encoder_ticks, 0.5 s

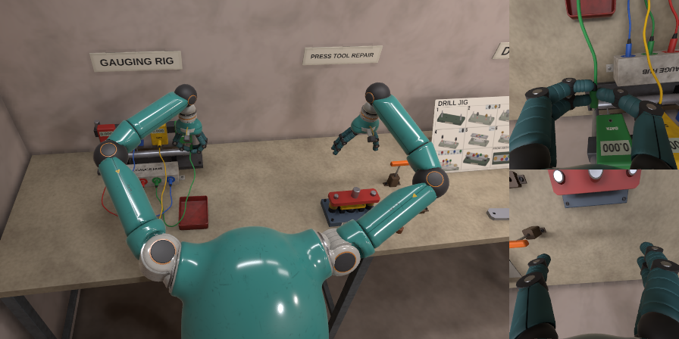R joints 7 119 50 90 116 -106 -65, 445 -424 1065, 10 1 -100, 3 100 2, 126, tips 0 -75 146, 12 74 147, -12 74 147. L joints 136 59 -80 81 110 -100 -45, 561 139 998, -1 -1 -100, 16 99 -1, 4, tips 0 11 129, 12 -8 130, -12 -10 131. Torso joints 346. Base. Camera -477 125 1923, 70 -15 -70, -16 -99 5
2123,3398,2612,3067,3362,842,1309,126,0,-75,146,12,74,147,-12,74,147,3590,2716,1134,2972,3302,911,1535,4,0,11,129,12,-8,130,-12,-10,131,346,0,0,2048

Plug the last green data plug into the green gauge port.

2123,3398,2612,3067,3362,842,1309,126,0,-75,146,12,74,147,-12,74,147,3552,2709,1122,2902,3267,928,1519,0,0,-7,116,12,7,121,-12,6,121,346,0,0,2048
